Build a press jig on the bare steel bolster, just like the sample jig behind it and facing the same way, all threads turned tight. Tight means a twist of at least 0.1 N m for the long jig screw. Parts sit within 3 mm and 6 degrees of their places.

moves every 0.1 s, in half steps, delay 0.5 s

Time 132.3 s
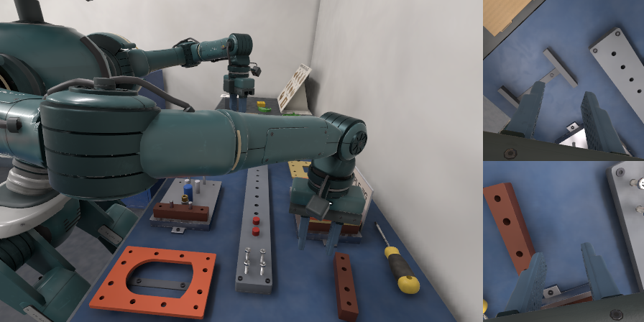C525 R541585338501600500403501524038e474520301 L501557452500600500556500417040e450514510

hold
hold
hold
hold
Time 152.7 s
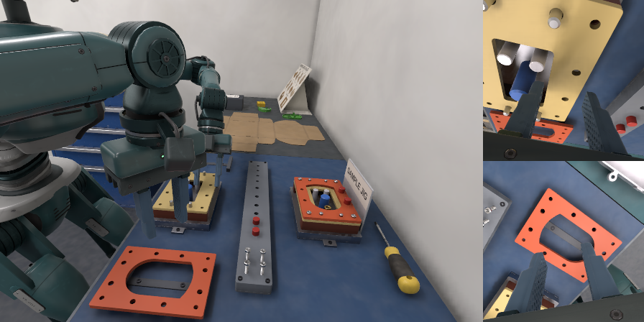C525 R478559321501600500427501432037e424514269 L481581389496588453600500493042e466525488

R495512518500536500500 L505468599517534492500e469474540
R494512517500536500500 L506474601517534492500e466484543
R494512517500536500500 L508478602517534492500e463486543
R494512517500536500500e507496504 L508482602516534491500
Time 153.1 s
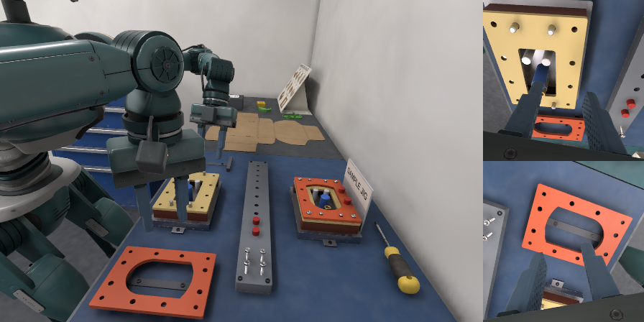C525 R477560325501600500411501455037e426514270 L482566401490593465596500471042e464516492

R494514517500536500500e507494504 L509486604515534489500
R495514515500536500500 L509490604515534489500
R495514515500536500500 L509494598513532488500
R495514515500538500500 L510500589513528488500
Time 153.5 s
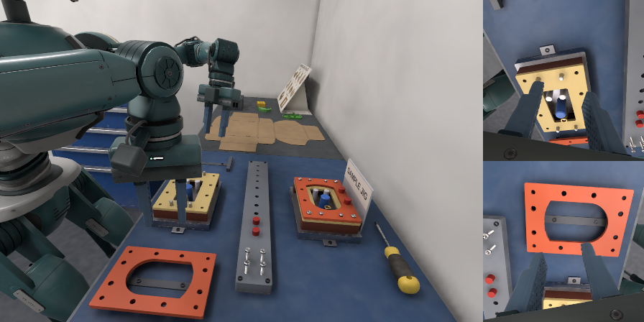C525 R476563329501600500402501481037e428515271 L483559422488597479585499448042e457512501

R494516514500538500500 L506508568510522490500
R495516513500536500500 L504512545507516493500
R497516511501536499500 L502510523503510497500
R497518511501536499500
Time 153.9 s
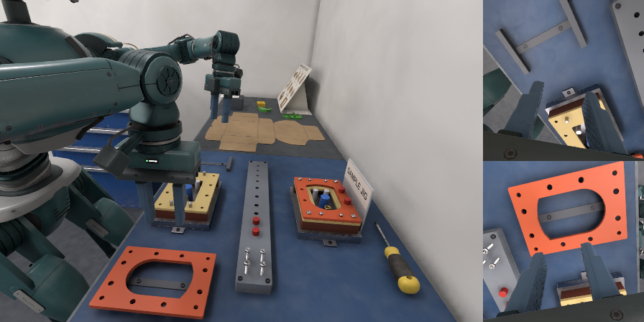C525 R474566332500600500400500508037e429514272 L485555444493599492569499428042e447511511

R497520511500536500500
R495518513500536500500
R497518511500536500500
R497518508500536500500
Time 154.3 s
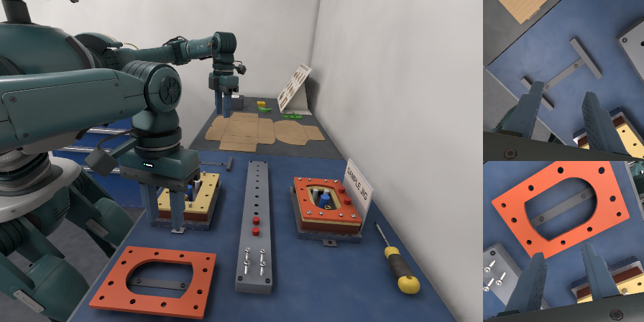C525 R473569336500600500407500536037e431515273 L486556459500600500556500417042e439513517

R497520508501536501500
R497520508500536500500
R498520507500536500500e504502502
R498520507500536500500e504500502
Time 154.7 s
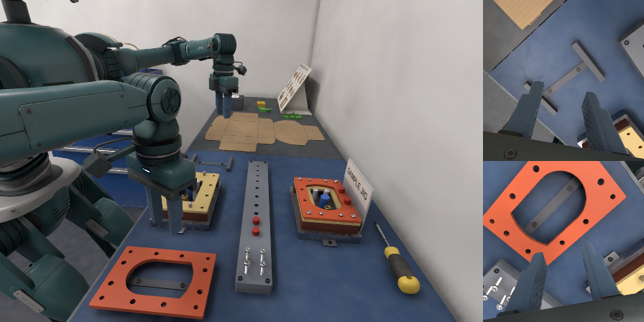C525 R472573338501600500420500560037e433517274 L487557460500600500554500416042e439513518

R497520506500536500500
R497520506500536500500
R498520504500538500500
R500522503500538500500
